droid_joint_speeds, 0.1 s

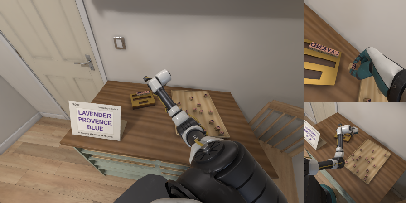R joints 28 35 85 8 -77 36, 544 -530 951, 8 -6 -100, 75 -65 10, 10, tips 16 29 124, 16 63 125, 7 45 62, -10 42 56, -22 41 51. Torso joints 364. Base. Head -40 42. Camera 69 -59 1470, 55 -47 -69, -64 -77 2

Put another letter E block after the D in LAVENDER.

[0.30, -0.52, -0.25, -0.36, 0.25, -0.37, 1.00, 0.000, 0.000, 0.000, 0.000, 0.000, 0.000, 0.000, 0.000, 0.000, 0.000, 0.000, 0.000, 0.000, 0.000, 0.000, 0.000, 0.000, 0.000, 0.00, 0.00, 0.00]
